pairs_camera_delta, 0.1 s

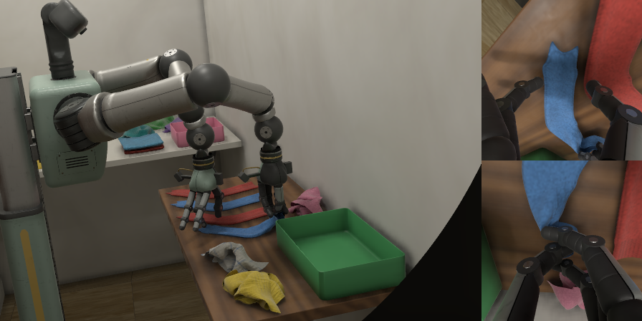R 97 140 1810, 10 96 28, -41 -21 89, 0, tips 0 8 141, 23 -14 138, 0 19 151, -23 -15 138. L -86 158 1829, 10 96 27, 50 -28 82, 55, tips 0 42 146, 23 -100 132, 0 -31 147, -23 -103 129. Base. Camera 686, -9 -96 -27

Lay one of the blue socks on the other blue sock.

R: position x=+0 y=+0 z=+0 thumb thumb_x=+0 thumb_y=+18 thumb_z=-15 index index_x=+0 index_y=+0 index_z=+0 middle middle_x=+0 middle_y=-36 middle_z=-16 ring ring_x=+0 ring_y=+0 ring_z=+0 | L: position x=+1 y=+2 z=+1 rotation rx=+0.1 ry=-0.2 rz=+0.0 grip=-14 thumb thumb_x=+0 thumb_y=-10 thumb_z=-1 index index_x=+0 index_y=-3 index_z=-3 middle middle_x=+0 middle_y=+6 middle_z=-1 ring ring_x=+0 ring_y=+1 ring_z=+0 | base forward=+0 left=+0 turn_left=+0.0
